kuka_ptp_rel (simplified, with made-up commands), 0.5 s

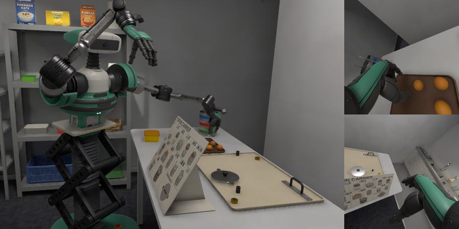R joints 113 33 -52 92 71 -115 49, 495 -137 1275, 0 0 -100, 100 0 0, 96, tips 15 -12 123, 21 106 124, 4 106 125, -13 107 122, -28 104 102. L joints 46 66 -38 84 34 -100 85, 472 564 853, -18 2 -98, -12 -99 0, 34, tips 15 -13 124, 15 -80 126, 6 -44 75, -10 -40 66, -21 -39 60. Torso joints 231. Base. Camera 1206 -971 1312, -55 81 -21, 82 57 3

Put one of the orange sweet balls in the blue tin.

R: PTP_REL {A1 -0.03, A2 0.05, A3 0.01, A4 -0.01, A5 0.00, A6 0.03, A7 -0.05}
L: PTP_REL {A1 -1.21, A2 -2.86, A3 -1.22, A4 -2.30, A5 -2.04, A6 2.17, A7 1.71}
L: GRIP(33.8)
